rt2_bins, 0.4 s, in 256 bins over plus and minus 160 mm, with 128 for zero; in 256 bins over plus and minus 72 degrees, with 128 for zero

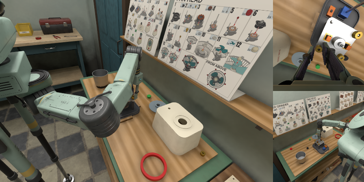R 657 -38 138, 0 0 -100, -41 91 0, 25. Base. Camera 365 -591 615, 40 71 -58, 88 -47 3

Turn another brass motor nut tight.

0 128 128 127 128 128 133 202 128 128 128
